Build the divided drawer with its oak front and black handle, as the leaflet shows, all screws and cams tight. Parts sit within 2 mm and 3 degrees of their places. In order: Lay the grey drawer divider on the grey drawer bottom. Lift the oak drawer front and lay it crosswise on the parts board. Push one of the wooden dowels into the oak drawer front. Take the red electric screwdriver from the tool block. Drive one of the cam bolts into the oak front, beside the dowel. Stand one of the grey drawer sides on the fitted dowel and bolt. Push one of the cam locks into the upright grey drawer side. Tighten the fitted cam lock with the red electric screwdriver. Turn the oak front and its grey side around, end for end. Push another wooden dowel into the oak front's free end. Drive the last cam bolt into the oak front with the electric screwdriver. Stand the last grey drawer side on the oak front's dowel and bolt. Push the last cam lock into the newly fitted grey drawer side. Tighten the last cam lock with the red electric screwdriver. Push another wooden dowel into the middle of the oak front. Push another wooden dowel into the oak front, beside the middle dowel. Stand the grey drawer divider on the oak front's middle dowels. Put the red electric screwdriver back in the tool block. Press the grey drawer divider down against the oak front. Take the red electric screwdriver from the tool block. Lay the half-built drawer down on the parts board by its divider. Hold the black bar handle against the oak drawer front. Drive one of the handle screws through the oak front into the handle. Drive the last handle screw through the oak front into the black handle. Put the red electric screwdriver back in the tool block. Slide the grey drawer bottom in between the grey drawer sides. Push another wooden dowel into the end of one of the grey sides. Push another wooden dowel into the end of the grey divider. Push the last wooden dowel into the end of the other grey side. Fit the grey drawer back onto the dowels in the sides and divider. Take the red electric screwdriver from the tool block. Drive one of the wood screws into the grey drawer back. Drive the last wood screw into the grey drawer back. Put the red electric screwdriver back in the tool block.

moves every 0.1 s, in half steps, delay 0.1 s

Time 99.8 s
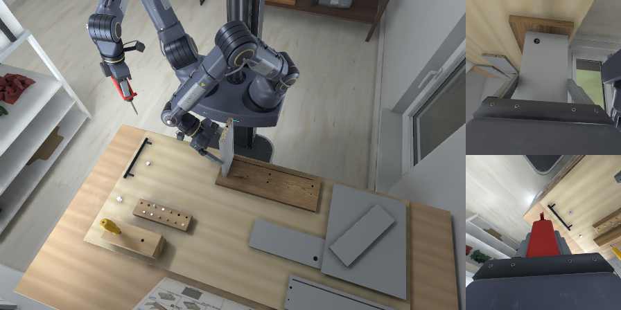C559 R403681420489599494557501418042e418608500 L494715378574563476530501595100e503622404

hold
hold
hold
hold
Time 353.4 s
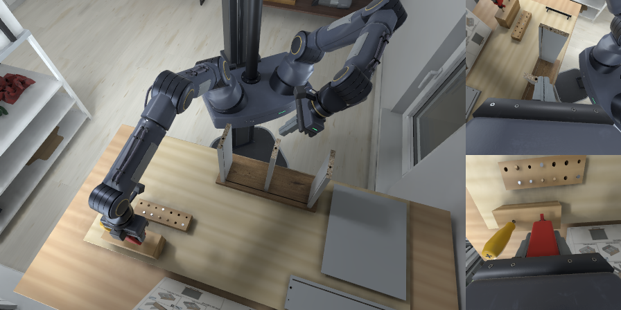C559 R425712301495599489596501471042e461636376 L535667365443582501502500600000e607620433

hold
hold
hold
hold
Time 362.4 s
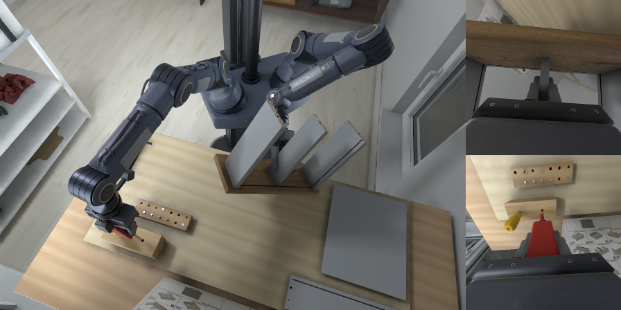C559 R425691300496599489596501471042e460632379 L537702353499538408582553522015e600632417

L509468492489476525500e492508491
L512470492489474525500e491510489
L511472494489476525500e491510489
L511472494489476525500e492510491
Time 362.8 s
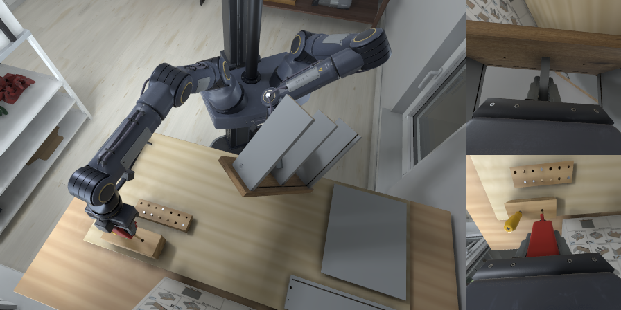C559 R425691300496599489596501471042e460632379 L539697351510534407564569533015e598634415

L511472494489476525500e490510491
L511476494490476523500
L511478494490476523500
L511478494489476525500
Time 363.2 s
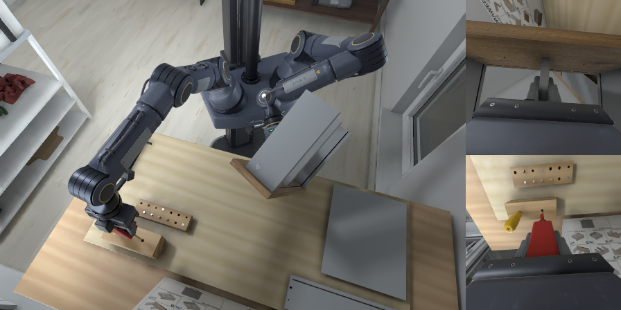C559 R425691300496599489596501471042e460632379 L541693348521532408543582538015e597636413

L512480495489476525500
L512482495487476523500
L511484497487476523500
L510486495489476522500
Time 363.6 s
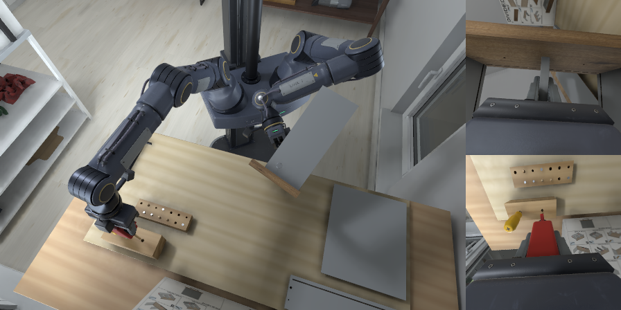C559 R425691300496599489596501471042e460632379 L544691346532531411518591538015e595638411

L510486495490474523500e491522484
L511488497490476523500e492522485
L511490497489476525500e492518488
L511490497487476523500e484502494
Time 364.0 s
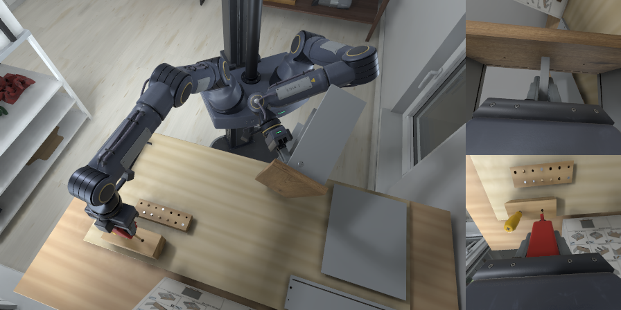C559 R425691300496599489596501471042e460632379 L545690345542533416493594534015e593642408

L508494497487476523500e476494497
L508496497489476522500e479496497
L508496497490474523500e479496497
L510498498490476523500e477492498
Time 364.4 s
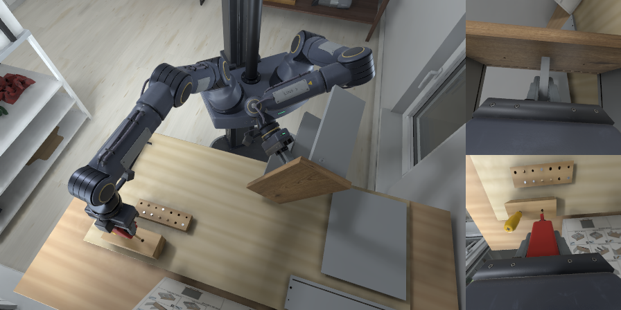C559 R425691300496599489596501471042e460632379 L547690343551537422470592524015e590643407

L507498498489476522500e476488503
L507500498489476522500e475490501
L505500497490476520500
L507502498489476522500
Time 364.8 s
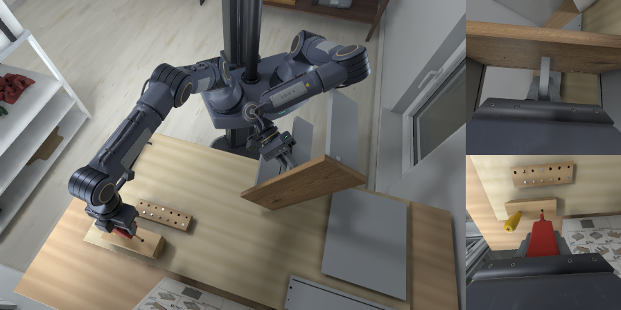C559 R425691300496599489596501471042e460632379 L549692341557542430450586510015e585641407

L508504500489474522500e484506494
L508504500484468524500e476498497
L504504498484468521500
L501508499489476522500
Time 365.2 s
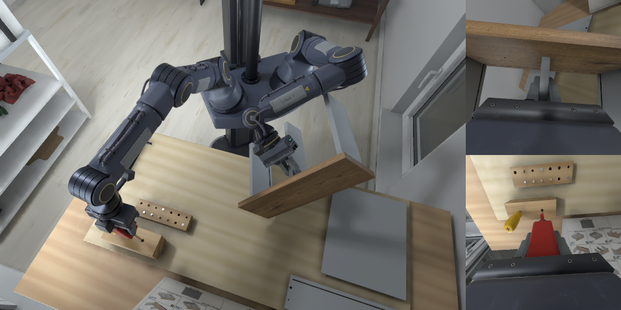C559 R425691300496599489596501471042e460632379 L550694340562548438434575493015e583642406

L504510498490476523500
L505510497489476522500
L503512497489474522500
L501514496489474522500
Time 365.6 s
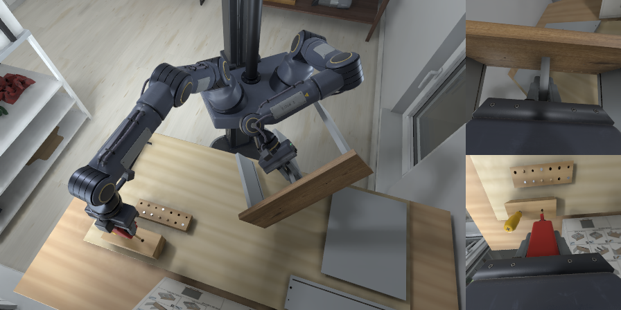C559 R425691300496599489596501471042e460632379 L551698338563555446425561474015e582645404

L501516496490474523500
L501518496489474522500
L501518496489474522500
L500522497489474522500
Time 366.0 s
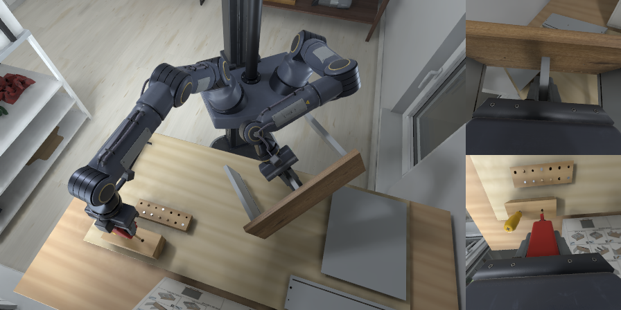C559 R425691300496599489596501471042e460632379 L551703336562563453422544455015e581649402

L500524497489474522500
L500524497489474522500e502532489
L498524496489474522500e502534489
L498528496489474522500e501530490
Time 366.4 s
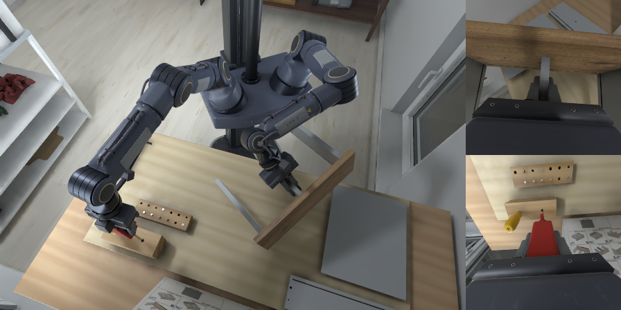C559 R425691300496599489596501471042e460632379 L551709335559570460427527437015e581654400

L498526496489472522500e498524493
L497528497489472522500e500524494
L497526497490474520500e501524496
L496528499491480516500e501524496
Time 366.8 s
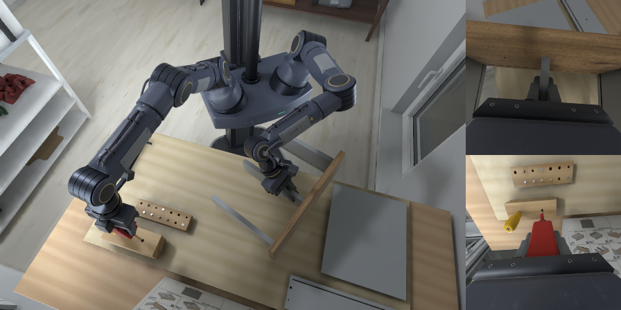C559 R425691300496599489596501471042e460632379 L550717333554577466438509422015e582660398

L499530499494484513500e500524494
L499534501496492507500e500524494
L500534503e498522496
L499518504e497514497
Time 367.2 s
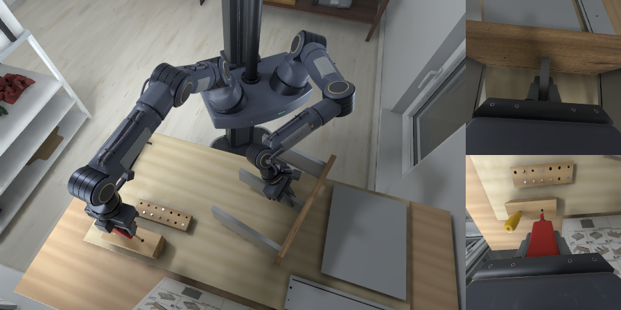C559 R425691300496599489596501471042e460632379 L550726332551580468446500416015e583666397

L498500506501500501500e497502500
Le497498500
hold
hold
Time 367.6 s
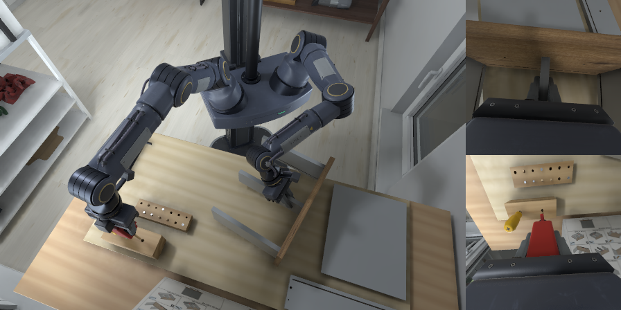C559 R425691300496599489596501471042e460632379 L550728332551580468446501416015e583668397

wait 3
L500500506
L502510504
L502516504
L499512504
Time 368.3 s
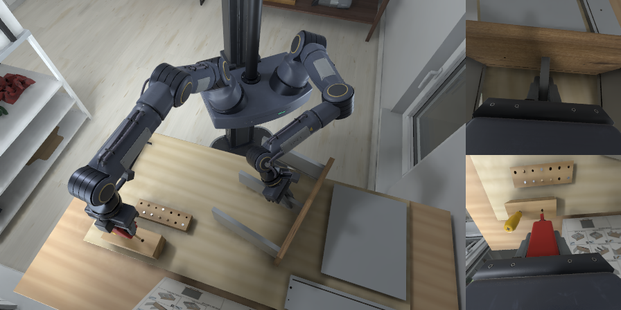C559 R425691300496599489596501471042e460632379 L550730332551580468446501416015e583668397

L499508504499500501500
L499502504
hold
L499496504
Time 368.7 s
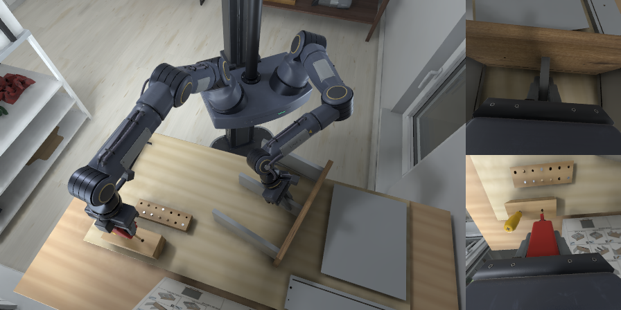C559 R425691300496599489596501471042e460632379 L550733332550580468446500416015e583670397

hold
hold
L502504504500500500525
hold
hold
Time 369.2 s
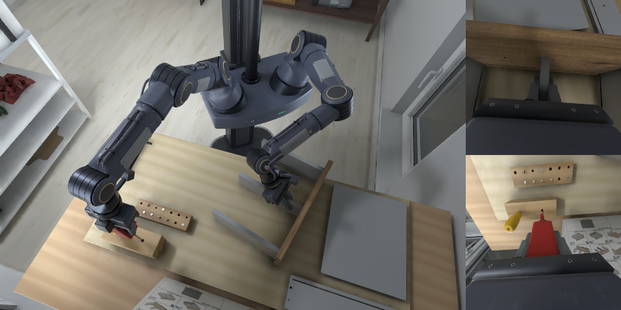C559 R425691300496599489596501471042e460632379 L550733332550580468446500416017e583670397

hold
hold
hold
hold
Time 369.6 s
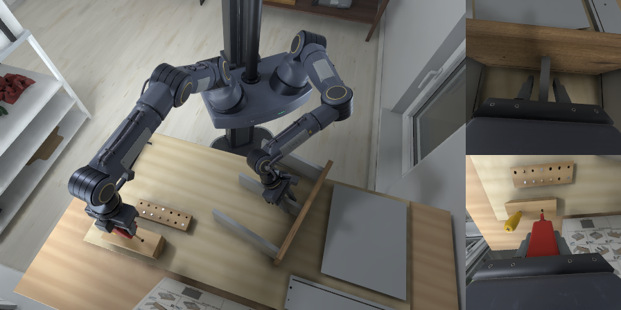C559 R425691300496599489596501471042e460632379 L550734332550580468446500416040e583670396

hold
R503494505 L500496503
R505494515 L496490504
R507494531 L491480508
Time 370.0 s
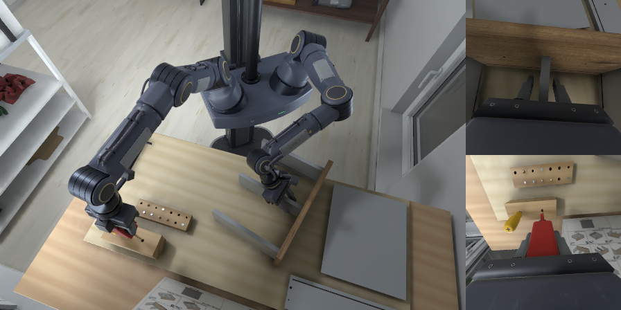C559 R425691301496599488596501471042e460632379 L550734332550580468446500416040e583670396

R515494556 L481466515
R522494578 L473452521
R527494591 L467440525
R526494588 L470434522
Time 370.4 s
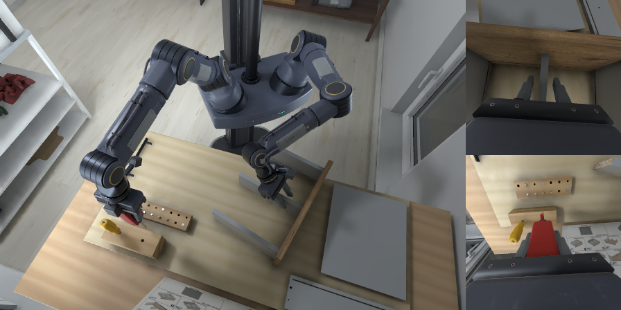C559 R429691312496599488596501471042e463621388 L545726335550580468446500416040e581667397

R521496567e509462550 L478420515e483466507
R514496542 L489412509e487454512
R508496521 L498424506e487448515
L500444503
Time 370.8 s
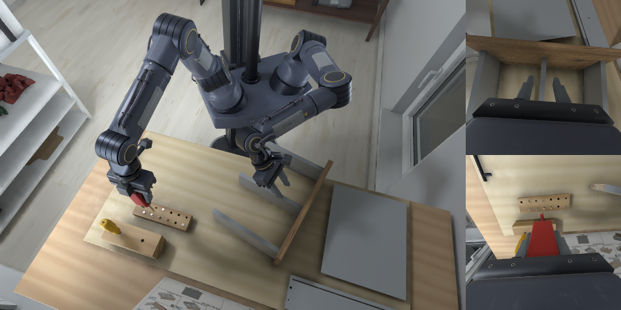C559 R433691324496599488596501471042e465612401 L541710338550580468446500416040e578658399

L500470503
hold
L502498504
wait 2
B498497491
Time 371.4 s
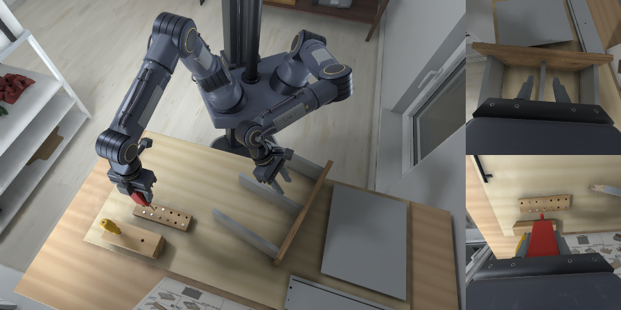C559 R433691324496599489596501471042e465611401 L541705338550580468446500416040e577653401

B495491475
B492484458
B490480445
R497496503500500500500 B487477434
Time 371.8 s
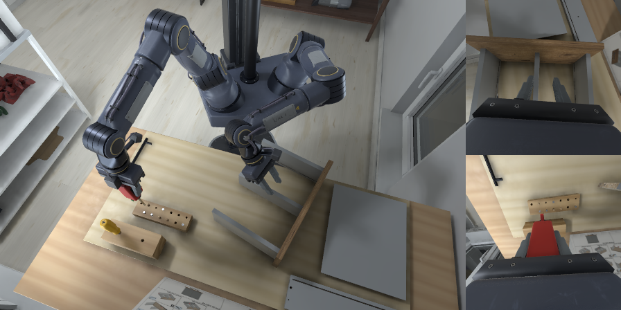C559 R420691331495599489594501465042e456611405 L529705337548580465441500420040e568653398

R500496503 B487476432
B488477435
B489479442
B491485456
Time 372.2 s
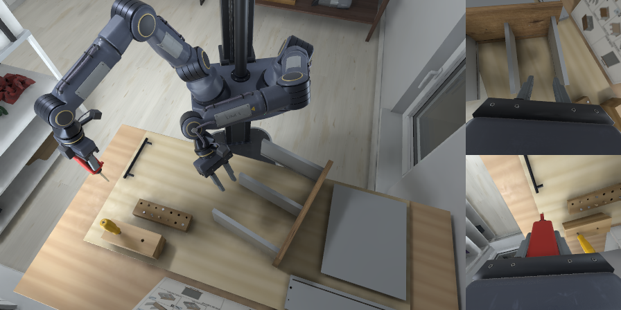C559 R383691355493599490585501448042e433611421 L491705340540580456426500432040e542653392

B495491473
B498495487
B501493485
B502487470
